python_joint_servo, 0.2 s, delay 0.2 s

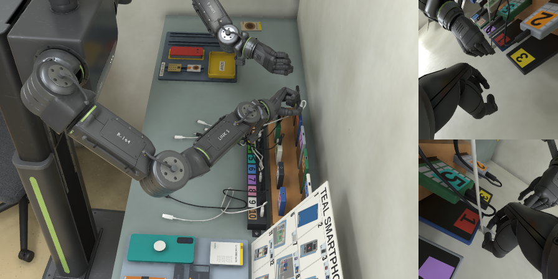R joints 51 15 -72 79 -16 -17 -10, 646 88 177, 97 8 -22, -7 100 6, 0, tips 12 32 90, 15 48 92, 6 38 53, -8 36 47, -18 35 43. L joints 76 61 -103 110 -39 -32 35, 613 211 234, 96 23 -14, -23 97 0, 6, tips 14 -26 90, 15 -53 92, 5 -37 62, -9 -34 55, -18 -32 50. Torso joints 792. Base. Camera 492 -991 1109, -7 70 -71, 99 11 0
right.servo_j([0.895, 0.258, -1.256, 1.378, -0.282, -0.305, -0.174])
right.gripper.move(0.000)
right.move_thumb(0.012, 0.032, 0.090)
right.move_index(0.015, 0.048, 0.092)
right.move_middle(0.006, 0.038, 0.053)
right.move_ring(-0.008, 0.036, 0.047)
right.move_little(-0.018, 0.035, 0.043)
left.servo_j([1.321, 1.059, -1.792, 1.926, -0.686, -0.559, 0.608])
left.gripper.move(0.006)
left.move_thumb(0.014, -0.026, 0.090)
left.move_index(0.015, -0.053, 0.092)
left.move_middle(0.005, -0.037, 0.062)
left.move_ring(-0.009, -0.034, 0.055)
left.move_little(-0.018, -0.032, 0.050)
torso.move(0.792)
base.move(0.000, 0.000, 0.000)

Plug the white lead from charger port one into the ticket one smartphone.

right.servo_j([0.856, 0.251, -1.216, 1.352, -0.318, -0.256, -0.166])
right.gripper.move(0.001)
right.move_thumb(0.019, 0.057, 0.068)
right.move_index(0.023, 0.021, 0.068)
right.move_ring(-0.009, 0.036, 0.047)
left.servo_j([1.322, 1.056, -1.792, 1.922, -0.684, -0.557, 0.607])
left.move_index(0.015, -0.053, 0.091)
left.move_little(-0.018, -0.033, 0.049)
